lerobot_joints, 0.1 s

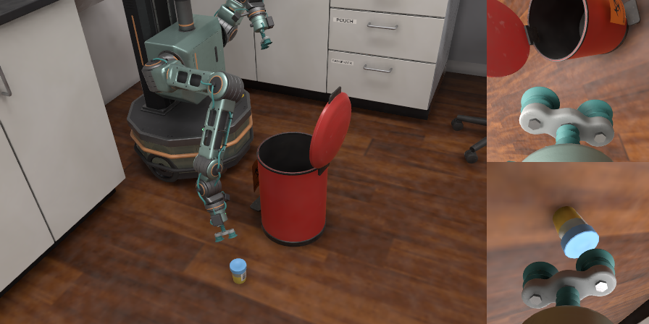R joints 103 11 -38 101 -24 27 49, 494 -560 137, 44 -31 -85, 84 47 27, 40. L joints 151 15 79 114 50 -19 71, 429 -55 614, 48 -40 -78, -55 56 -63, 40. Torso joints 29. Camera 1129 -1468 1279, -41 69 -60, 88 46 -7
{"right_j1.pos": 103.0, "right_j2.pos": 11.1, "right_j3.pos": -38.1, "right_j4.pos": 101.1, "right_j5.pos": -24.4, "right_j6.pos": 27.1, "right_j7.pos": 49.4, "right_grip.pos": 100, "left_j1.pos": 151.1, "left_j2.pos": 15.4, "left_j3.pos": 78.9, "left_j4.pos": 113.8, "left_j5.pos": 50.5, "left_j6.pos": -19.0, "left_j7.pos": 70.7, "left_grip.pos": 100, "t1.pos": 28.9}

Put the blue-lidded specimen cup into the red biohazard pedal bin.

{"right_j1.pos": 101.3, "right_j2.pos": 14.4, "right_j3.pos": -39.1, "right_j4.pos": 90.6, "right_j5.pos": -28.2, "right_j6.pos": 10.7, "right_j7.pos": 50.0, "right_grip.pos": 100, "left_j1.pos": 151.1, "left_j2.pos": 15.4, "left_j3.pos": 78.8, "left_j4.pos": 113.8, "left_j5.pos": 50.5, "left_j6.pos": -18.9, "left_j7.pos": 70.7, "left_grip.pos": 100, "t1.pos": 28.9}
